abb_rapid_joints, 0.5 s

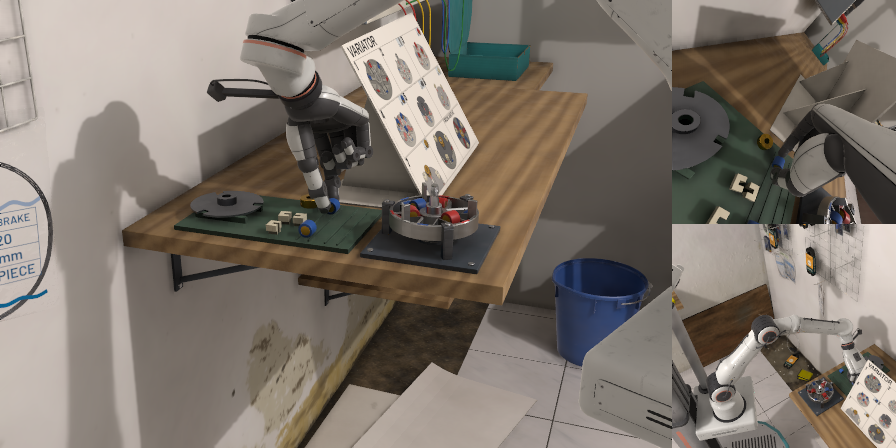R joints -13 40 79 -64 81 71, 715 14 38, -16 -7 -99, 41 -91 0, 10, tips 21 43 177, 22 87 179, 9 61 106, -14 57 94, -31 56 84. Torso joints 491. Base. Camera -137 880 473, 65 -67 -37, -72 -69 -1
MoveAbsJ [-13.0,40.3,78.7,-64.4,80.9,70.6], vmax, fine, tool0;
g_MoveTo 10.1;
Set_thumb [21.3,42.9,176.8];
Set_index [21.8,87.0,178.9];
Set_middle [9.3,61.4,105.5];
Set_ring [-14.3,57.2,93.9];
Set_little [-30.6,55.5,84.4];
Set_torso [491.2];
Set_base [0.0,0.0,0.0];

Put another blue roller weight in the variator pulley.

MoveAbsJ [-13.0,40.3,78.8,-64.4,80.8,70.8], vmax, fine, tool0;
g_MoveTo 0.0;
Set_thumb [21.4,50.8,175.2];
Set_index [23.5,76.3,176.9];
Set_middle [9.3,61.4,103.5];
Set_ring [-14.3,57.2,91.9];
Set_little [-29.7,55.5,83.4];
